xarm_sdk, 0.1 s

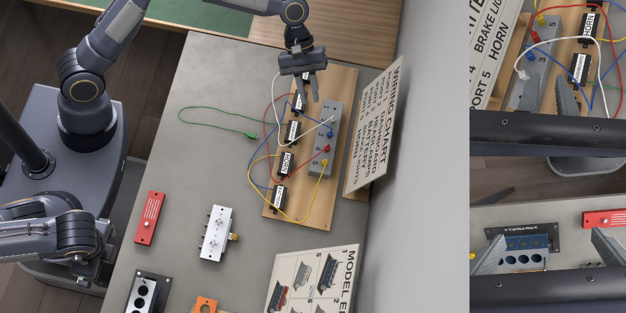R 272 -238 172, 0 0 -100, 0 100 0, 110. L 633 275 118, 38 -60 -71, -92 -19 -33, 20. Base. Camera 604 -426 1420, -8 36 -93, 97 23 0
right.set_servo_cartesian([271.6, -238.3, 172.2, -179.9, -0.2, -180.0])
right.set_gripper_position(850)
left.set_servo_cartesian([632.9, 274.8, 118.0, -155.0, -38.6, -94.7])
left.set_gripper_position(153)
base.move(0.0, 0.0, 0.0)

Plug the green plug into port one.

right.set_servo_cartesian([271.5, -238.3, 172.2, -180.0, -0.1, -180.0])
left.set_servo_cartesian([593.0, 263.1, 125.9, -149.9, -23.3, -112.1])
